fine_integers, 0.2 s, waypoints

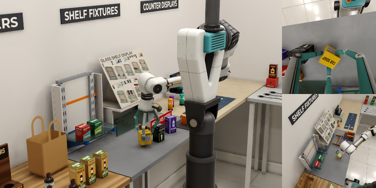R 447 -235 65, 11 -8 -99, 55 83 0, 52, tips 0 -29 199, 29 17 199, -30 17 199. Base. Camera -739 1393 837, 57 -77 -27, -80 -59 -1
44687,-23527,6494,8691,28801,-642,5192,0,-2929,19871,2903,1653,19900,-2995,1690,19924,0,0,0

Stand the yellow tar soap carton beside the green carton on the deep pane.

47166,-22598,11667,7553,29118,-551,3734,0,-2240,19729,1903,1155,19660,-1962,1151,19701,5,-4,-1
